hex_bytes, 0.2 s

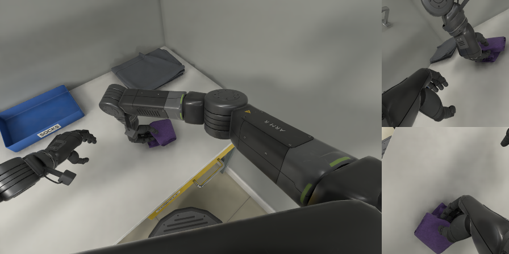R -143 586 352, 63 70 33, -62 71 -32, 14, tips 15 32 124, 21 61 126, 4 61 126, -13 62 123, -28 64 110. L -344 546 266, 5 97 25, -16 26 -95, 48, tips 15 -15 125, 21 -79 125, 4 -78 125, -13 -79 121, -27 -81 109. Base. Head -10 56. Camera 1433, 0 83 55, 100 0 0

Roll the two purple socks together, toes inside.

80280D7C17C87FE7FFB618007F07FE7FF8067F47FD8148057F98297F77FD80E7FD800800800800800800800800800800800800800800800800800800800800800800800800800800800
